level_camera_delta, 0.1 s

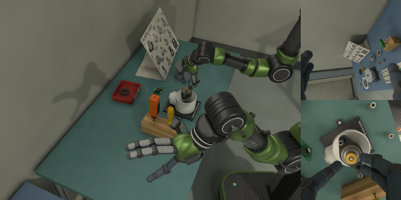R 190 892 1031, 0 100 0, 68 0 -73, 31, tips 0 -24 145, 12 23 146, -12 23 146. L -18 576 360, -92 32 -23, 31 95 8, 126, tips 0 75 145, 12 -74 147, -12 -74 147. Base. Camera 1888, 0 70 72, 100 0 0

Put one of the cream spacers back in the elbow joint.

R530489475499501499501t500500500i500500500m500500500 L500500500500500500500 B500500500
